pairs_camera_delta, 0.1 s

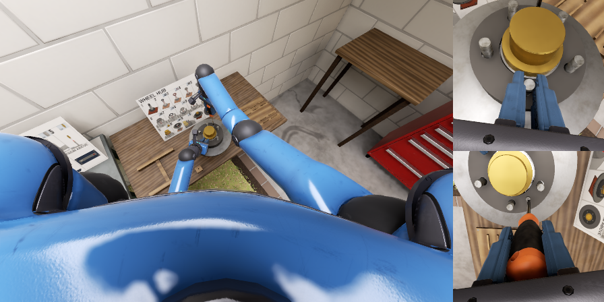R -84 -220 811, 2 39 92, -75 -60 27, 33. L -123 -58 884, 24 -37 90, 95 30 -13, 13. Base. Camera 917, 0 -40 -92

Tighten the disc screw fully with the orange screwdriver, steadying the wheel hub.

R: position x=-1 y=+1 z=+1 rotation rx=+0.0 ry=+0.1 rz=+0.0 grip=-33 | L: position x=-1 y=+0 z=+0 rotation rx=+0.0 ry=-0.1 rz=+0.0 grip=-13
